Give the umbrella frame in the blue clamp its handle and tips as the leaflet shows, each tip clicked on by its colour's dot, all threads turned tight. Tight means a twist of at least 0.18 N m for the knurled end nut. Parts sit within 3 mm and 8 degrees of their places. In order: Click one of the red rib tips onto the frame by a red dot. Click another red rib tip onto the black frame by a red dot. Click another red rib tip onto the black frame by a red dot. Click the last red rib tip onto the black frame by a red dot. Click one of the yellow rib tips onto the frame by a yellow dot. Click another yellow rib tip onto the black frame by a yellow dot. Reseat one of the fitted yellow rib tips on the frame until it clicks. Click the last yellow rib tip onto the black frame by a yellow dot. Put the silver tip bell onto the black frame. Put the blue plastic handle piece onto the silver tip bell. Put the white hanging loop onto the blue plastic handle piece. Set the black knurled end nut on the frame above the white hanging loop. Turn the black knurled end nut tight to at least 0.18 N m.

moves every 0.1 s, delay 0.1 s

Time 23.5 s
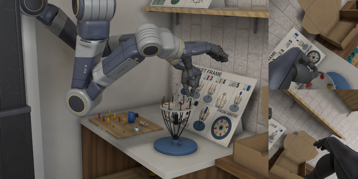C514 R550559530551582527572442539096t515488623i521606624m504606625r487607622l472604602e456582534 L550595599500600500403500477000t515464625i517446626m506457569r490459561l479460555e454557626

Lt501540498i500455496m500500505r500499503l500501503
Lt501528497m500500502r500499503l501501503
Li500487496m500500502r500500502
Lt500508498m500500501l500500502
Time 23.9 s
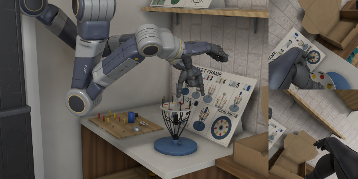C514 R550559530551582527572442539096t515488623i521606624m504606625r487607622l472604602e456582534 L550595599500600500403500477067t515509624i516397625m506457573r490458564l479461559e454557626

Lr500501501
Li500497499r500501501
hold
hold
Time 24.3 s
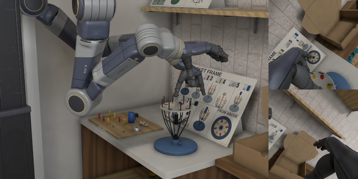C514 R550559530551582527572442539096t515488623i521606624m504606625r487607622l472604602e456582534 L550595599500600500403500477070t515512623i515397625m506457574r490460565l478461560e454557626

Lr500500501
hold
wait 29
L500491501t500489502i500505501
L502481502t500484501i500512501
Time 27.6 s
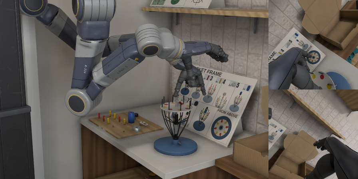C514 R550559530551582527572442539096t515488623i521606624m504606625r487607622l472604602e456582534 L550592599500600500403500477063t515507624i515401626m506457574r490460566l478461560e454557627

L504469504499500500500t500484498i500512500
L503464508497501500500t500488493
L498471516492503498500t500488486i499508489
L493484524488504497500t500490485i500512482
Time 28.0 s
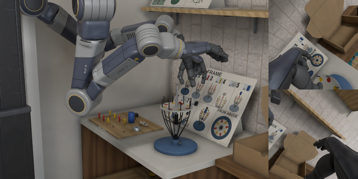C514 R550560530551582527572442539096t515488623i521606624m504606625r487607622l472604602e456582534 L551581603501600495402500479040t516490617i515413623m506457574r490460566l478461560e455553630

L489494527486504498500t501489489i501511484
L489498527486504497500t502488495i502509492
L488504525487505497500t501490498i501510498
L488509522488504497500t501490499i502512500e481510510
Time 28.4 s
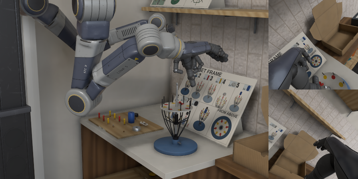C514 R550559531551582527572442539096t515488623i521606624m504606625r487607622l472604602e456582534 L547580613503597474401500485019t517476607i517427608m506457574r490460566l478461560e447558635

L489517514492502498500t499501499i500501499m500500499r500500499l500500499
L491523505496501499500t499505500i500502500m500499500r500501500l501500500
L493524500498501500500t500502500i500503500r499500500
L495523498t501498500r500500501
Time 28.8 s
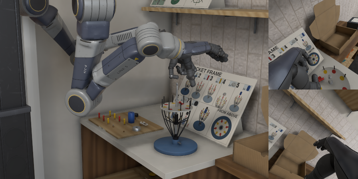C514 R550559531551582527572442539096t515488623i521606624m504606625r487607622l472604602e456582533 L543590617504594466401500488016t517476606i517434608m506456574r490460566l479461560e440563636

L496520498t501496500
L497517498t500496500
L498514499t500496500
L499512500t500499499i500503499r500500499
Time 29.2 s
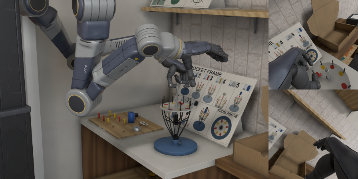C514 R550559531551582527572442539096t515488623i521606624m504606625r487607622l472604602e456582533 L543597616504594466401500488010t517471606i518436608m506456574r490460567l479461560e438566634

L499510500t500497499i501506498m500500497r500500497l500500498
L499508499t500501500i500501500m500501500r500500499l500500499
L499504499t501499501i500498501l499500500
Lt500500501m500500502r500500501l500500501
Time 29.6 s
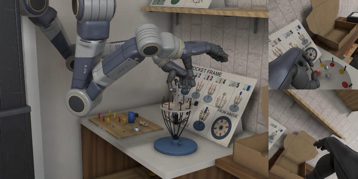C514 R550559531551582527572442539096t515488623i521606624m504606625r487607622l472604602e456582533 L543600616504594466401500488008t517471606i518438607m506457574r490460565l479461559e438566633

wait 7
L499500500
hold
hold
hold
L499500499498499500500
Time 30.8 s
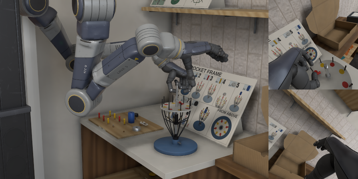C514 R550559531551582527572442539096t515488623i521606624m504606625r487607622l472604602e456582533 L543601616504594466401500488009t517470607i518436608m506456575r490460566l479461559e438566633

L499500499495499499500
L499500500493499499500
L499501500493498499500
L499501500493498498500
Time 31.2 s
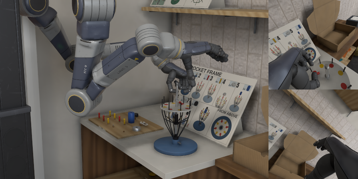C514 R550559531551582527572442539096t515488623i521606624m504606625r487607622l472604602e456582533 L543601616506591458401500486009t517470607i518436608m506456575r490460566l479461559e437567632

L499500499493499498500
L499500499492499499500
L499501500492499499500
L498503500493499499500
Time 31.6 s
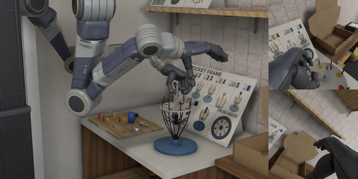C514 R550559531551582527572442539096t515488623i521606624m504606625r487607622l472604602e456582533 L543601615508585448401500484009t517470607i518436608m506456575r490460566l479461559e436568631

L498504500495499499500
L499506500497499499500
L499507499
L499505499
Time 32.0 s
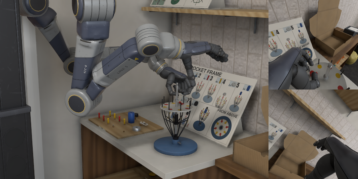C514 R550559531551582527572442539096t515488623i521606624m504606625r487607622l472604602e456582533 L543604615510582444401500483009t517470607i518436608m506456575r490460566l479461559e435569630

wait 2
L499499499
hold
L498501499
L498502499
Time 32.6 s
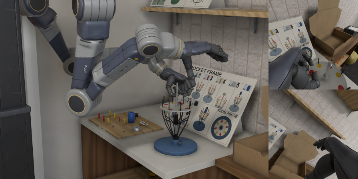C514 R550559531551582527572442539096t515488623i521606624m504606625r487607622l472604602e456582533 L543605615510582444401500483009t517470607i518436608m506456575r490460566l479461559e435570630

L499504499
L499506499
L499507499
L499507500
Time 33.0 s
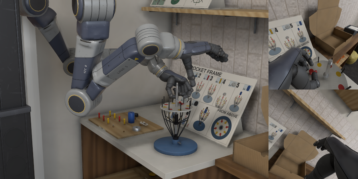C514 R550559531551582527572442539096t515488623i521606624m504606625r487607622l472604602e456582533 L543607615510582444401500483009t517470607i518436608m506456575r490460566l479461559e435570629

L499507500
L499507499
L499507499
L498506500t500496500i500504500
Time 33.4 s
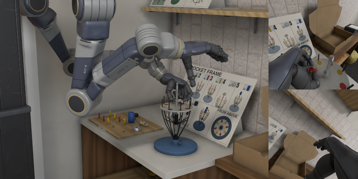C514 R550559531551582527572442539096t515488623i521606624m504606625r487607622l472604602e456582533 L543610615510582444401500483009t517470607i518436608m506456574r490460566l479461559e435570629

L499504500t500495500i500505500
Li500505500
Li501505500
Li501505500
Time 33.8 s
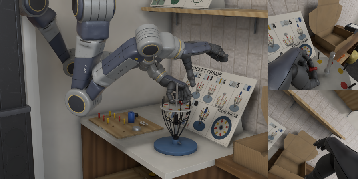C514 R549559530551582527572442539096t515488623i521606624m504606625r487607622l472604602e456582533 L543611615510582444401500483002t518466607i518441608m506456574r490460566l479461559e435570629

Lt500498500i501505500
Lt500498500i501505500
Lt500499500i500501500
Lt500500499i500502498m500500499
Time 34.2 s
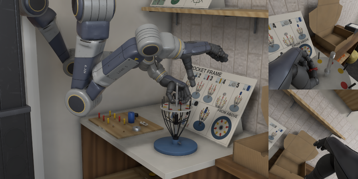C514 R550559531551582527572442539096t515488623i521606624m504606625r487607622l472604602e456582533 L543611615510582444401500483000t518464607i519446609m506456574r490460566l479461559e435570629

Lt500498498i500503497m500500497r500500497l500500497
hold
Li500502499m500500497r500500497
Lm500500497r500500497l500499498
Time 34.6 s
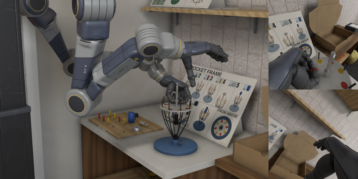C514 R550559531551582527572442539096t515488623i521606624m504606625r487607622l472604602e456582533 L543612615510582444401500483000t518465606i519446607m507456572r490460563l479461557e435570629

Lm500500497r500499498
hold
hold
L499497499
L499493499
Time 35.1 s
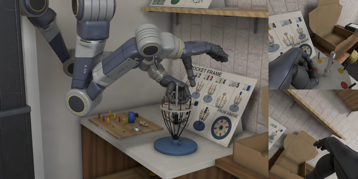C514 R550559531551582527572442539096t515488623i521606624m504606625r487607622l472604602e456582533 L543612615510582444401500483000t518464606i519446607m507456569r491459561l478460555e435570629

L499488500
L499484500500500500500
L498482500e500496507
L499481499
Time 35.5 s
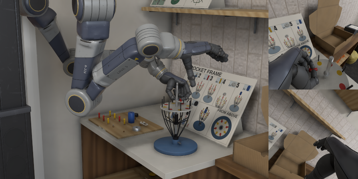C514 R550559531551582527572442539096t515488623i521606624m504606625r487607622l472604602e456582534 L543606615510582444401500483000t518464606i519446608m507456569r491459561l478460555e435570630

L499481499
L499482500
L499489500
hold
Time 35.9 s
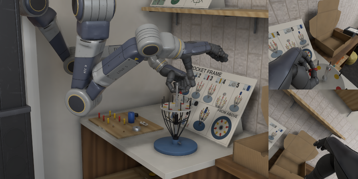C514 R550559531551582527572442539096t515488623i521606624m504606625r487607622l472604602e456582534 L543599615510582444401500483000t518464606i519446608m507456569r491459561l478460555e435568632

hold
L498498499503501499500
L496496499507503498500
L494494500511504497500
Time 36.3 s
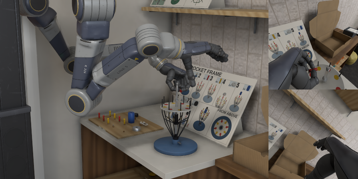C514 R550559531551582527572442539096t515488623i521606624m504606625r487607622l472604602e456582534 L543598615510584446401502484000t518464606i519446608m507456569r491459561l478460555e435569632

L492492500515506496500
L491491500517507496500
L492492499517507496500
L492492499517506496500
